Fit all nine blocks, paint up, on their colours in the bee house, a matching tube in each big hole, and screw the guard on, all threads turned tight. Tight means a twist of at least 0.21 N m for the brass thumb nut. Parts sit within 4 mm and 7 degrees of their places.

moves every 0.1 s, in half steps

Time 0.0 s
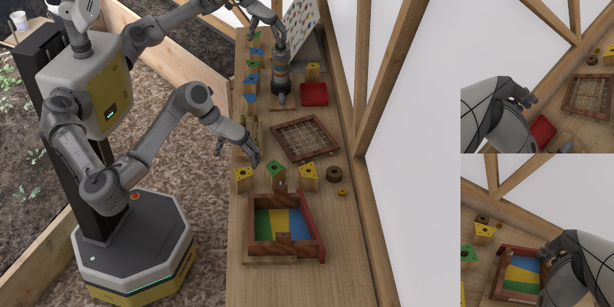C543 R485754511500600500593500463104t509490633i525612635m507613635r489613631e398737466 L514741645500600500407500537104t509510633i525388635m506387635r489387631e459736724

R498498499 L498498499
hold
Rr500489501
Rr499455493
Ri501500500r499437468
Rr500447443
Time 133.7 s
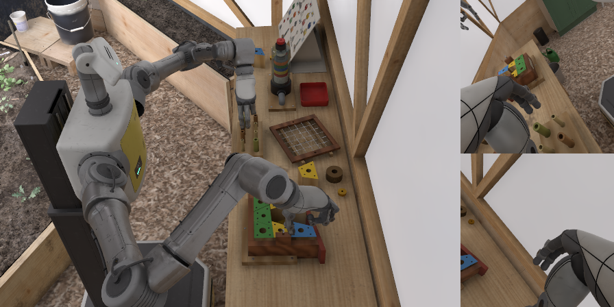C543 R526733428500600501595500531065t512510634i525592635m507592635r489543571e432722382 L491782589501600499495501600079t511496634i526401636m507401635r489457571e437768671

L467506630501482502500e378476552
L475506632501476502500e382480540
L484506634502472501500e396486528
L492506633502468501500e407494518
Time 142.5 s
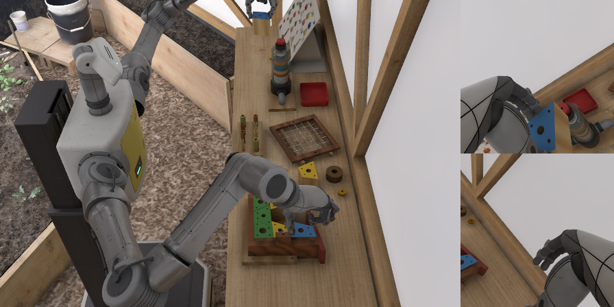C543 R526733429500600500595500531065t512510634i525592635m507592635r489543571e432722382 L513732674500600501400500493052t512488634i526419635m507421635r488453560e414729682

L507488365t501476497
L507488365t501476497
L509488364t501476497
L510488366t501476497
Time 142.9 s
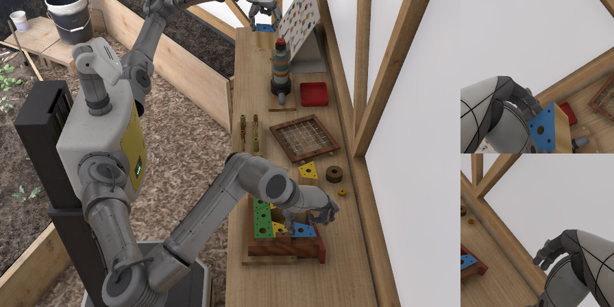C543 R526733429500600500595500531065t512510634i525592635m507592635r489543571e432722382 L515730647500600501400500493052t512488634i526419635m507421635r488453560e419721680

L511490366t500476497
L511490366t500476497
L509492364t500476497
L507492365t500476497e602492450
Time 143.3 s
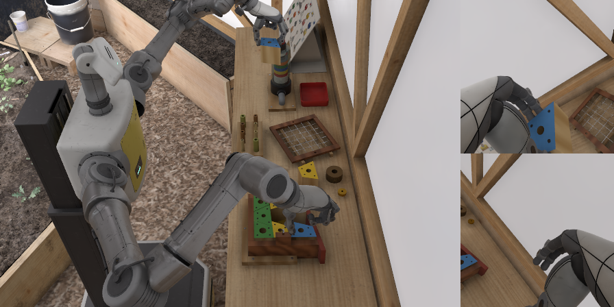C543 R526733429500600500595500531065t512510634i525592635m507592635r489543571e432722382 L517728623500600501400500493052t512488634i526419635m507421635r488453560e441725674

L507494365t500476497e587466446
L508494367t500476497e577452443
L508498367t500476497e576452437
L508500369t500476497e577458428
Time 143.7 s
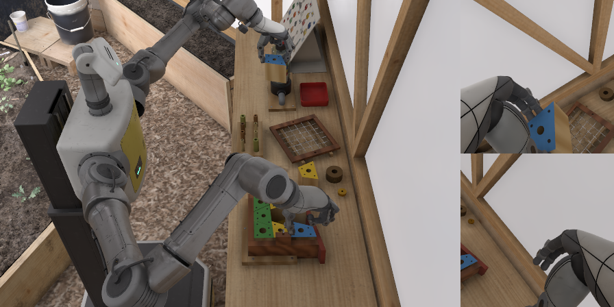C543 R526733428500600500595500531065t512510634i525592635m507592635r489543571e432722382 L520728591500600501400500493052t512488634i526419635m507421635r488453560e458716661

L508502369t500476497e575458420
L510504368t500476497e569454414
L509504371t500476497e563454407
L509504371t500476497e563468401
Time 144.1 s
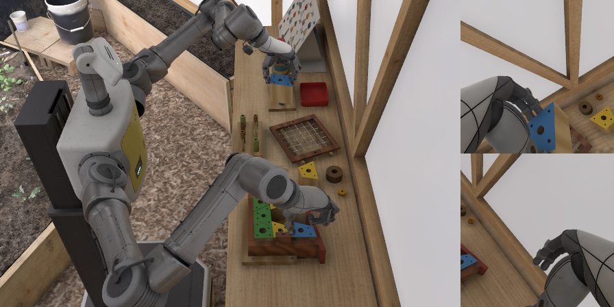C543 R526733428500600500595500531065t512510634i525592635m507592635r489543571e432722382 L522729563500600501400500493052t512488634i526419635m507421635r488453560e473706643

L508504369t500476497e555464395
L510506368t500476497e550468390
L509506371t500476497e546480385
L509506371t500476497e543494382
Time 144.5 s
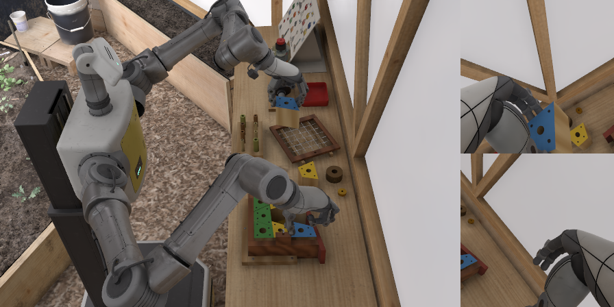C543 R526733428500600500595500531065t512510634i525592635m507592635r489543571e432722382 L524730536500600501400500493052t512488634i526419635m507421635r488453560e484699620

L509504371t500476497e536498377
L511504370t500476497e528500373
L511506372t500476497e519502372
L509508373t500476497e510504374
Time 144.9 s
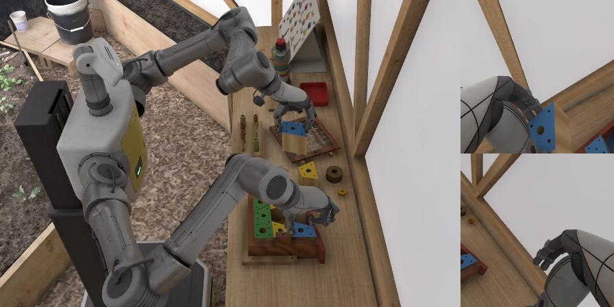C543 R526733428500600500595500531065t512510634i525592635m507592635r489543571e432721382 L527731508500600502400500493052t512488634i526419635m507421635r488453560e490698594

L507518386t500476497e504510389
L507536409t500476497
L506554440t500476497
L504564470t500476497
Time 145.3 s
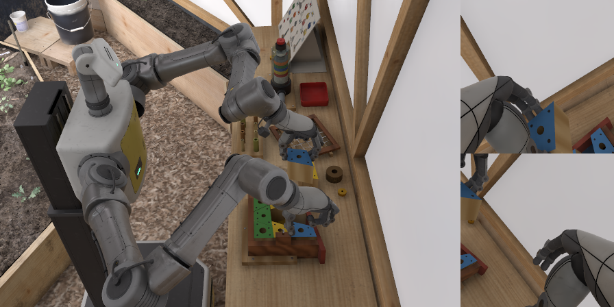C543 R526733428500600500595500531065t512510634i525592635m507592635r489543571e432721382 L528739488500600502400500493052t512488634i526419635m507421635r488453560e490701574

L504564491t500476497
L500556500t500476497
L499548502t500476497
L497544503t500476497
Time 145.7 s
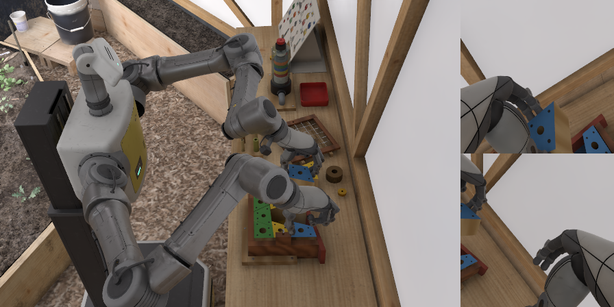C543 R526733428500600500595500531065t512510634i525592635m507592635r489543571e432721382 L529751486500600501400501493052t512488634i526419635m507421635r488453560e493708574

L497544503t500476497
L499546504t500476497
L499546502t500476497e505524496
L497544503t500476497
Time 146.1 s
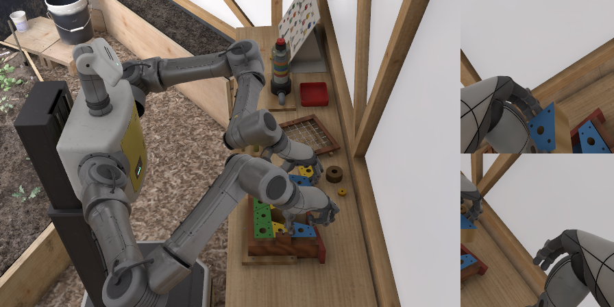C543 R526733428500600500595500531065t512510634i525592635m507592635r489543571e432722382 L529761486500600501400500493052t512488634i526419635m507421635r488453560e494714574

L497544503t500476496
L497544503t500476496
L499544502t500476497
L499544502t500477497
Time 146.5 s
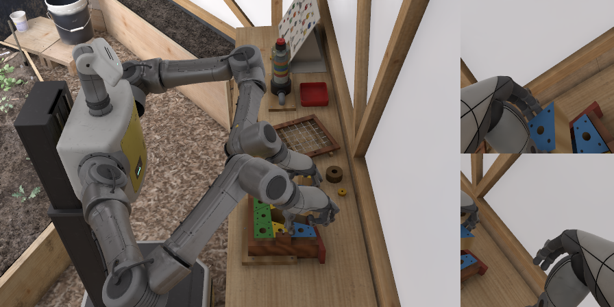C543 R526733428500600500595500531065t512510634i525592635m507592635r489543571e432721382 L529771486500600501400500494052t512488634i526419635m507421635r488453560e495720575

L499544502t500477497
L497540503t500477497
L497528503t500477497e501516498
L496512501t500477497e499502498
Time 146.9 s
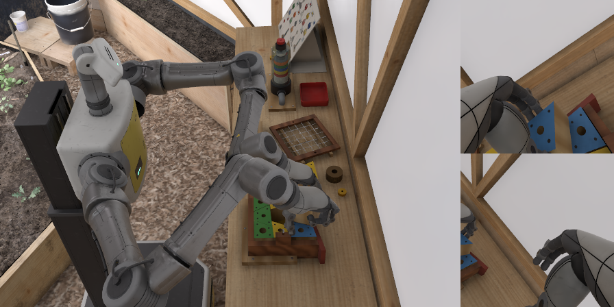C543 R526733428500600500595500531065t512510634i525592635m507592635r489543571e432722382 L529779486500600501400500493052t512488634i526419635m507421635r488453560e496725575

Lt500477497e499500498
Lt500477497
L499496502t500477497
Lt500477497
Lt500477497
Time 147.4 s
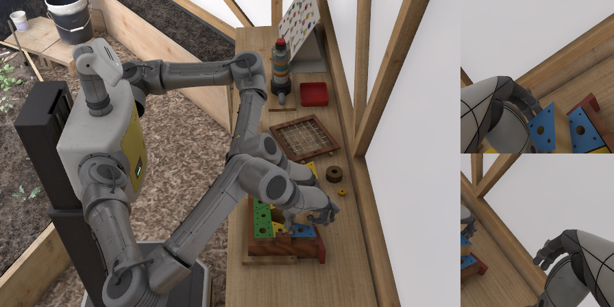C543 R526733428500600500595500531065t512510634i525592635m507592635r489543571e432722382 L529780486500600501400500494052t512488634i526419635m507421635r488453560e496724575

L497496505t500477497
Lt500477497
L499498504t500477497
Lt499477497
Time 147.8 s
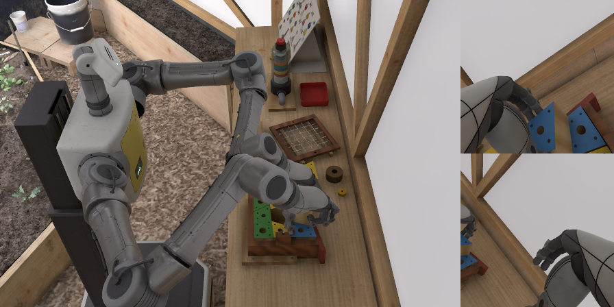C543 R526733428500600500595500531065t512510634i525592635m507592635r489543571e432722382 L529780487500600500400500494052t512488634i526419635m507421635r488453560e496724575

Lt499477497
Lt499477497
L500498508t499477497
L503500512498498499500t499477497
L503500510t499477497
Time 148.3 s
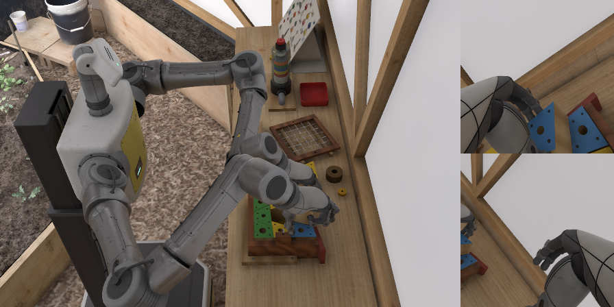C543 R526733428500600500595500531065t512510634i525592635m507592635r489543571e432722382 L529780488501600500400501493052t512488634i526419635m507421635r488453560e496725576

L501498504500500500500t499477497
L499498502t499477497
Lt499477497
Lt499477497
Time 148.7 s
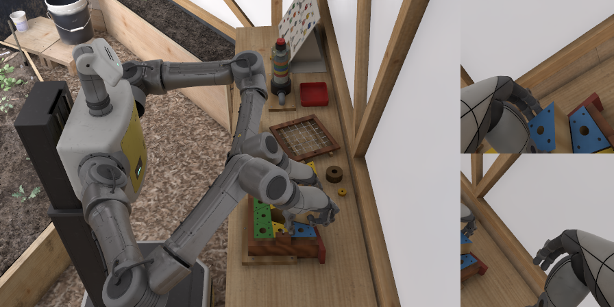C543 R526733428500600500595500531065t512510634i525592635m507592635r489543571e432722382 L530780488501600500400501493052t512488634i526419635m507421635r488453560e496725576

Lt499477497i499511498
Lt499477497
L496496501t499477497
L496498501t499477497
L496502501t499477497
L497508503t499477497
L497510503t499477497
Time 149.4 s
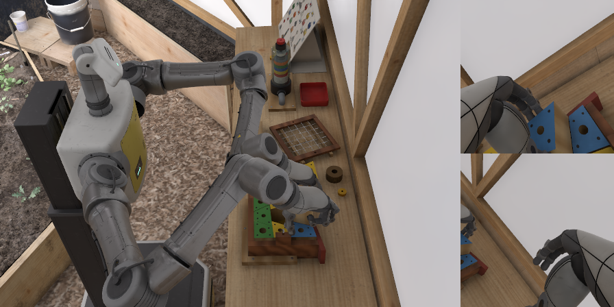C543 R526733428500600500595500531065t512510634i525592635m507592635r489543571e432722382 L530781488501600500400501493052t512488634i526419635m507421635r488453560e496726576

L499508502t499477497
Lt499477497
Lt499477497
Lt499477497
Lt499477497
L497506503t499477497
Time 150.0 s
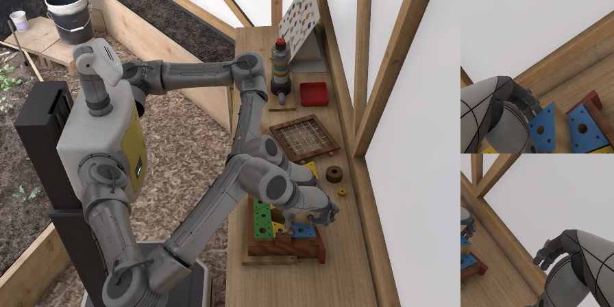C543 R526733428500600500595500531065t512510634i525592635m507592635r489543571e432722382 L530783488501600500400501493052t512488634i526419635m507421635r488453560e496727576

L497522503t499477497
L498534501t499477497
L498540501t499477497
L498542501t499477497
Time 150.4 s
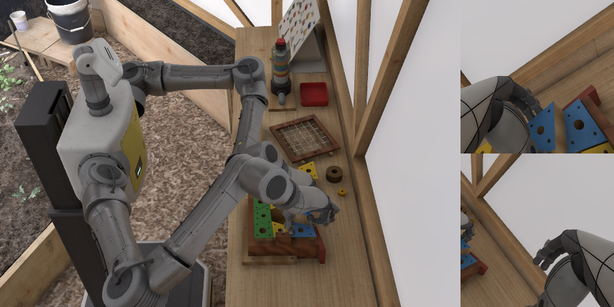C543 R526733428500600500595500531065t512510634i525592635m507592635r489543571e432722382 L530789488500600500400500493052t512488634i526419635m507421635r488453560e496731576

L498540501t499477497e500524494
L499534502t499477497e501516496
L499526502t499477497
L499514502t499477497
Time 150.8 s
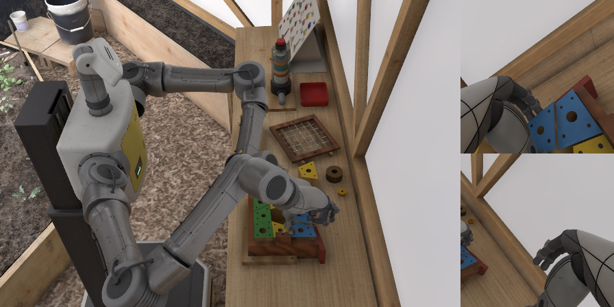C543 R526733428500600500595500531065t512510634i525592635m507592635r489543571e432722382 L530797488500600500400500493052t512488634i526419635m507421635r488453560e496735575

L499504502t499477497
Lt499477497
Lt499477497
Lt499477497
Lt499488499i500506499m500506498
Lt500501500i500501500m500501500
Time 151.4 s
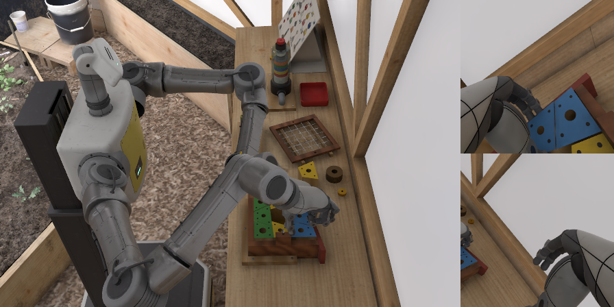C543 R526733428500600500595500531065t512510634i525592635m507592635r489543571e432722382 L530798488501600500400501493053t512489634i526419635m507421635r488453560e496735575

Li500499500m500499500
hold
Lt500499500i500498500m500499500
Lt500501500m500499500
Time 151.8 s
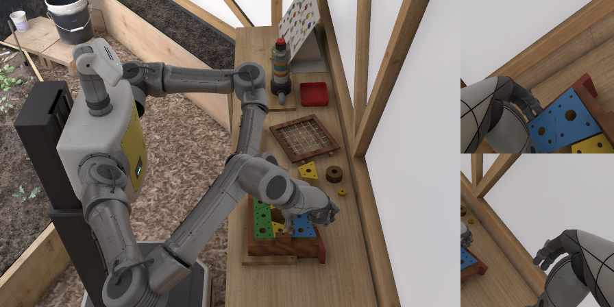C543 R526733428500600500595500531065t512510634i525592635m507592635r489543571e432722382 L530798488501600500400501493056t512491634i526417635m507419635r488453560e496735575

Lt499504500i500495500m500495500
Lt500503500i500493500m500491500r500502505
Lt500501500i499494500r501503507
Lt500497500r501503507
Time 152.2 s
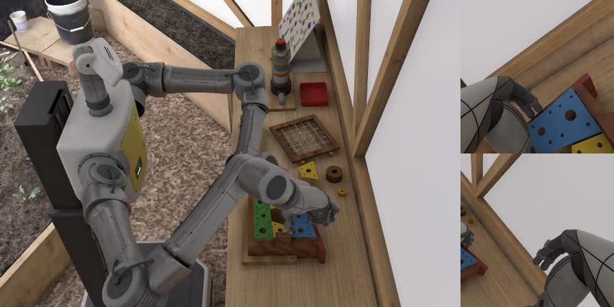C543 R526733428500600500595500531065t512510634i525592635m507592635r489543571e432722382 L530798488501600500400501493067t511493634i526410635m507411635r489456566e496735575

L497486503t501496500r500501506
L497462503t501496500r500500504
L499446502
L498444501t500498500r500500501
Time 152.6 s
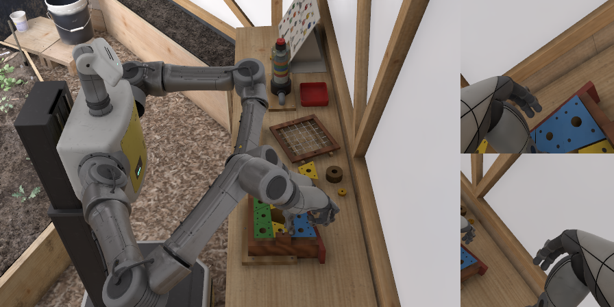C543 R526733428500600500595500531065t512510634i525592635m507592635r489543571e432722382 L530792488501600500400501493063t512489634i525410635m507410635r489456571e496732576

L496460501
L498478501
hold
hold
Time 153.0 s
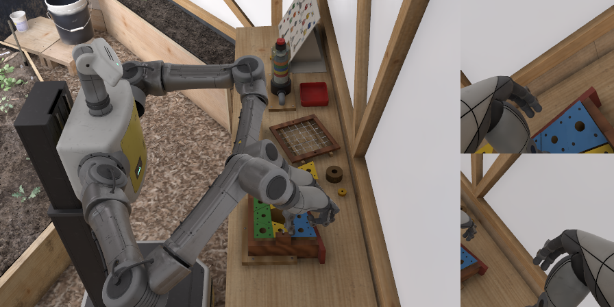C543 R526733428500600500595500531065t512510634i525592635m507592635r489543571e432722382 L530787488501600500400501493062t512488634i525410635m507410635r489457571e496729576

hold
hold
L498484509500498500500t500502500i500498500m500498500
L499470517t499505500i500495500m500494500
L504470536i500495500e501480527
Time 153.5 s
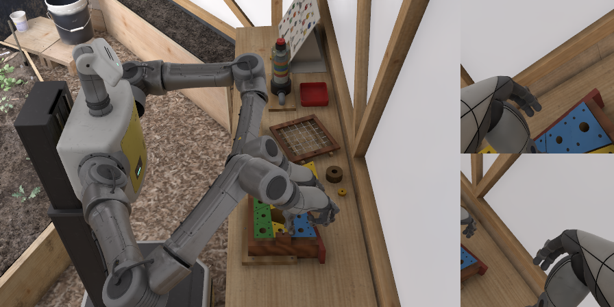C543 R526733428500600500595500531065t512510634i525592635m507592635r489543571e432722382 L530783490501600500400501492069t512491634i525407635m507406635r489457571e496728577

L511480559500498500500t499504500e502482551
L516488585
L520492607500496500500i500499500
L521500619500496500500
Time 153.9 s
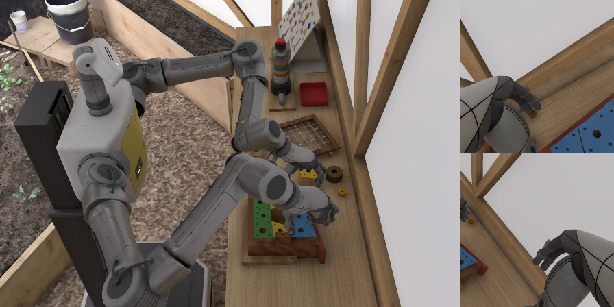C543 R526733428500600501595500531065t512510634i525592635m507592635r489543571e432722382 L533781505501600500400501491073t511494634i525405635m507404635r489457571e496725592

L522508621500496500500e488508603
L521516617501496502500e482506599
L521522610501496502500e479512593
L516526591e480514574
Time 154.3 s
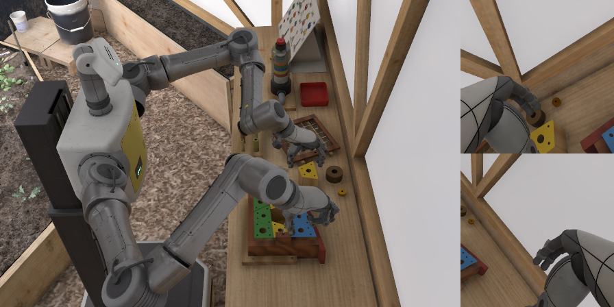C543 R526733428500600501595500531065t512510634i525592635m507592635r489543571e432722382 L538785531500600500401500488074t511494634i525404635m507404635r489457571e493727614

L512526569500498500500
L506528542
L502528522502498499500
L500520506
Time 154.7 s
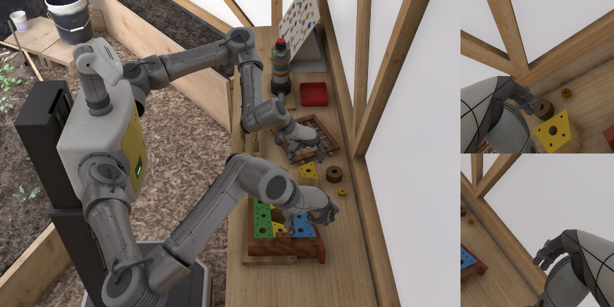C543 R526733428500600500595500531065t512510634i525592635m507592635r489543571e432722382 L540791539500600500401500487074t511494634i525404635m507404635r489457571e490730622

hold
hold
hold
L505520496
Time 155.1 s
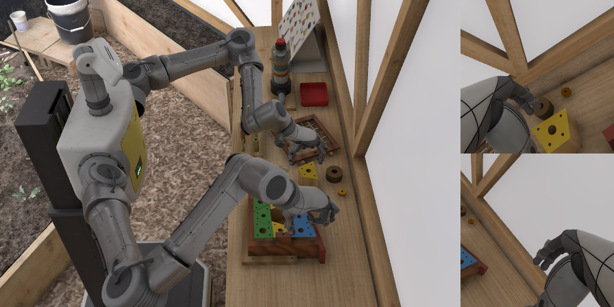C543 R526733428500600500595500531065t512510634i525592635m507592635r489543571e432722382 L540792539501600500401501487074t511494634i525404635m507404635r489457571e490731622

L512540490498498501500
L510546493
L504536499
L499520502
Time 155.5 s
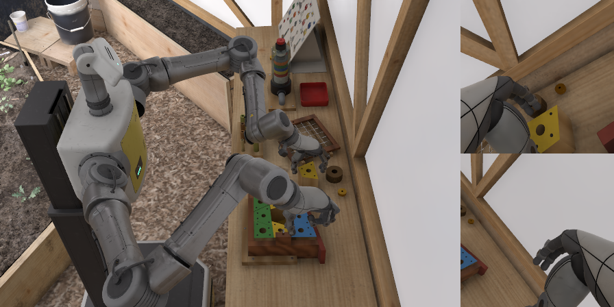C543 R526733428500600500595500531065t512510634i525592635m507592635r489543571e432722382 L542801537500600500401500486074t511494634i525404635m507404635r489457571e491737620

hold
hold
hold
Lt500498500i500502500m500502500
Lt501495500i500505500m500505500
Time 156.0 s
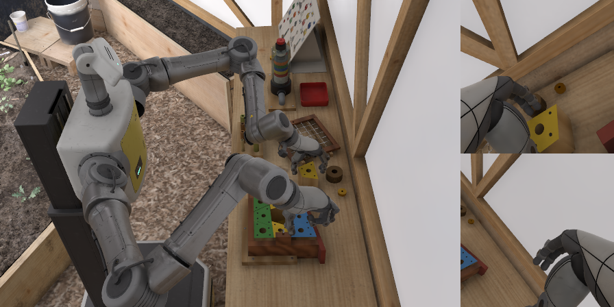C543 R526733428500600500595500531065t512510634i525592635m507592635r489543571e432722382 L542801537500600500401500486072t511493634i525405635m507405635r489457571e491738620

Li500505500
Lt501496500i500505500m500505500
Lt501496500i500505500m500505500
Lt501496500i500505500m500505500
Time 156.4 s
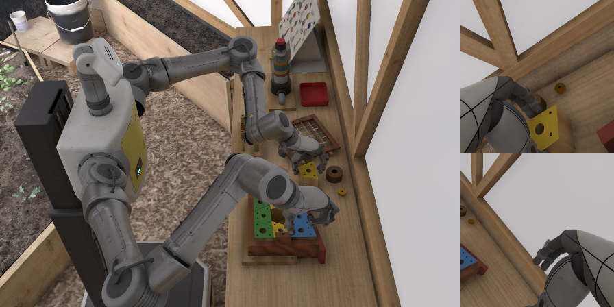C543 R526733428500600500595500531065t512510634i525592635m507592635r489543571e432722382 L542801537500600500401500486061t512488634i525411635m507411635r489457571e491738620

Lt501496500i500505500m500505500
Lt501496500i500505500m500505500
Lt501496500i500505500m500505500
Lt500501500i500505500m500505500
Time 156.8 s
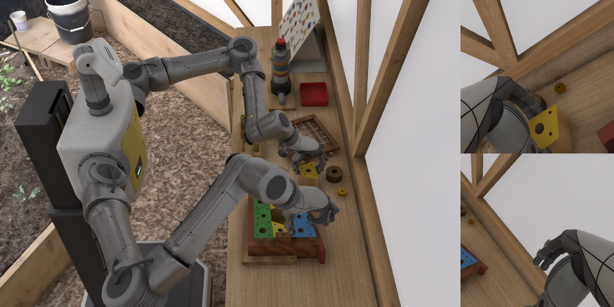C543 R526733428500600500595500531065t512510634i525592635m507592635r489543571e432722382 L542801537500600500401500486051t513485634i525418635m507417635r489457571e491738620

Li500505500m499500500
Lt500499500i501500500m500501500
Lt501488499i500502499m500503499r500500499
Lt502480498i499506499m500508498r500500497
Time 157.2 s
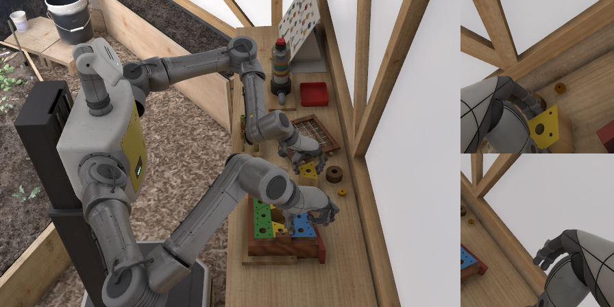C543 R526733428500600500595500531065t512510634i525592635m507592635r489543571e432722382 L542801537500600500401500486050t513484634i526419635m507418635r489457570e491738620

Lt502477496i499511498m499511497
Lt501479496i499511498r500500497
Lt502478496i499512498m500513497r500500497
Lt501478496r500500497
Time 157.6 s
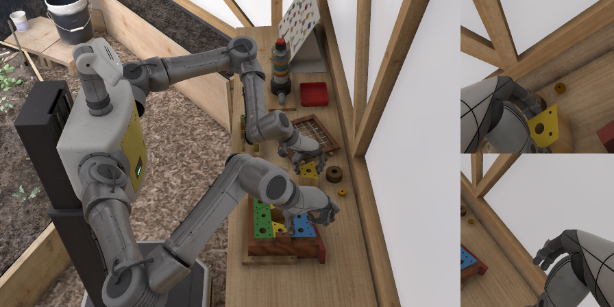C543 R526733428500600500595500531065t512510634i525592635m507592635r489543571e432722382 L542801537500600500401500486048t513483634i526420635m507419635r489457566e491738620

Lt501478496r500499497
L498494501t501478496r500499497
L498476501t501477496r500499497e501482498
L498452501t501477496r500499497e501464496
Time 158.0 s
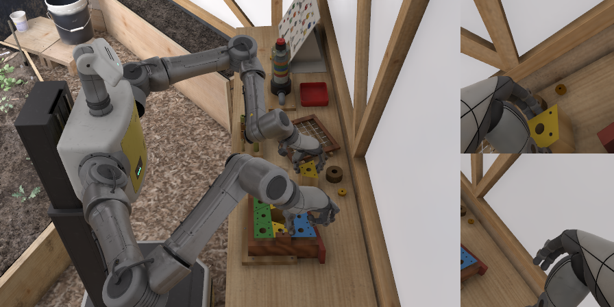C543 R526734428500600500595500531065t512510634i525592635m507592635r489543571e432722382 L542798537500600500401500486048t513483634i526420635m507419636r489455562e491736620

L499424496t501477496
L498406486500502500500t501477496r500499498
L497418468500504500500t501477496r500499499
L499436446500504500500t501477496
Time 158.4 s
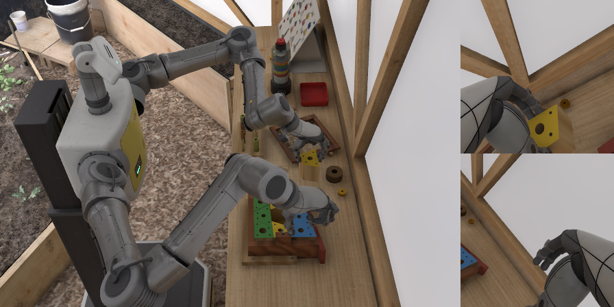C543 R525733428500600500595500531065t512510634i525592635m507592635r489543571e431721382 L542782532500600500401500488048t513484634i526420635m507419636r489454560e492727618

L496460420500506500500t501477496r500499500
L489468397500508500500t501477496e518484412
L471472390499508498500t501477496e515480400
L450470392499510498500t501477496
